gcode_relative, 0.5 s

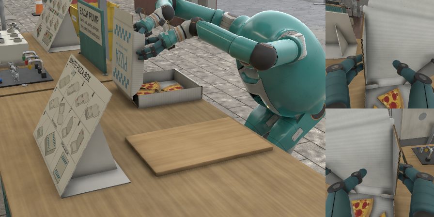R 696 -98 223, 92 20 -34, 17 -98 -10, 63, tips 0 -39 145, 12 41 146, -12 43 147. L 698 97 219, 91 -21 -35, -19 -98 9, 62, tips 0 38 145, 12 -40 146, -12 -42 147. Base. Camera 1270 1653 647, -37 -85 -37, -92 39 0

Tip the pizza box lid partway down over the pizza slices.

T1 G91 G1 X-63.3 Y-0.6 Z-19.4 A2.9 B0.6 C4.3 S42.9
T1 M100 (index) 0.0 -2.6 0.1
T1 M100 (middle) 0.0 -3.7 -1.3
T2 G91 G1 X-63.1 Y1.6 Z-19.5 A-3.2 B0.2 C-4.5 S43.2
T2 M100 (index) 0.0 2.3 0.4
T2 M100 (middle) 0.0 2.4 -0.2
